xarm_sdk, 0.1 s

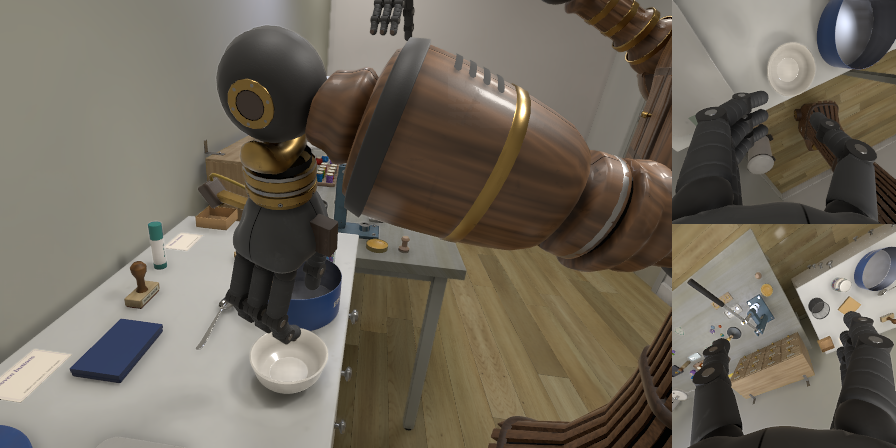R 667 26 1346, 0 0 -100, 0 100 0, 126, tips 0 -75 145, 23 74 147, 0 74 147, -23 74 147. L 499 631 1029, 10 -25 -96, -3 -97 25, 49, tips 0 41 145, 23 -26 147, 0 -26 147, -23 -26 147. Camera 298 905 1274, 44 -80 -40, -86 -51 7
right.set_servo_cartesian([666.8, 26.0, 1346.3, 180.0, 0.0, -180.0])
right.set_gripper_position(850)
right.move_thumb(0.0, -75.3, 145.1)
right.move_index(23.0, 73.6, 146.7)
right.move_middle(0.0, 73.6, 146.7)
right.move_ring(-23.0, 73.6, 146.7)
left.set_servo_cartesian([499.4, 631.5, 1029.2, 165.7, -5.8, -0.2])
left.set_gripper_position(332)
left.move_thumb(0.0, 40.5, 145.4)
left.move_index(23.0, -26.4, 147.0)
left.move_middle(0.0, -26.4, 147.0)
left.move_ring(-23.0, -26.4, 147.0)

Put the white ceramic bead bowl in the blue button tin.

right.set_servo_cartesian([665.9, 26.1, 1346.7, 180.0, 0.0, -180.0])
left.set_servo_cartesian([513.0, 659.1, 1003.8, 162.2, -7.7, -0.3])
left.set_gripper_position(233)
left.move_thumb(0.0, 28.5, 145.4)
left.move_index(23.0, -23.0, 147.0)
left.move_middle(0.0, -23.0, 147.0)
left.move_ring(-23.0, -23.0, 147.0)
